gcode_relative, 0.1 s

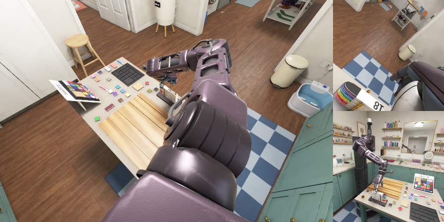R 322 -582 118, 0 0 -100, -33 -94 0, 60, tips 12 -10 103, 13 88 104, 5 36 65, -8 34 55, -18 32 50. Base. Head -64 56. Camera 82 -67 707, 24 -50 -83, -90 -44 0

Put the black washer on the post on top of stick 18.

G91 G1 X-0.6 Y0.2 Z0.2 A0.0 B0.0 C0.2 S58.1
M100 (thumb) 0.1 2.9 0.0
M100 (index) -0.7 -2.8 0.3
